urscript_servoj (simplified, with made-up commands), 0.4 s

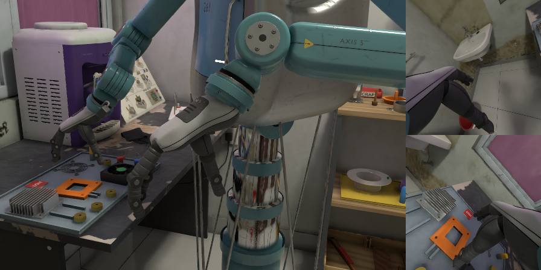R joints 40 33 -80 102 6 -91 108, 410 -180 797, -1 -1 -100, 82 -57 0, 96, tips 15 -12 123, 21 106 124, 4 106 125. L joints -21 55 3 133 28 -64 38, 350 340 921, 0 0 -100, -100 0 0, 96, tips 15 12 123, 21 -106 124, 4 -106 125. Torso joints 381. Base. Camera 533 788 1163, -41 -86 -31, -90 43 2
right: servoj([0.6899, 0.5687, -1.3951, 1.7811, 0.0993, -1.5807, 1.8777])
right: rq_move(0)
right: set_thumb([0.015, -0.012, 0.123])
right: set_index([0.021, 0.106, 0.124])
right: set_middle([0.004, 0.106, 0.125])
left: servoj([-0.3645, 0.9668, 0.0471, 2.3292, 0.4954, -1.1093, 0.6567])
left: rq_move(0)
left: set_thumb([0.015, 0.012, 0.123])
left: set_index([0.021, -0.106, 0.124])
left: set_middle([0.004, -0.106, 0.125])
set_torso([0.381])
set_base([0.000, 0.000, 0.0000])

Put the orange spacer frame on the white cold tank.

right: servoj([0.6672, 0.4850, -1.3968, 1.6104, 0.0771, -1.5281, 1.9419])
set_base([0.000, 0.000, -0.0001])
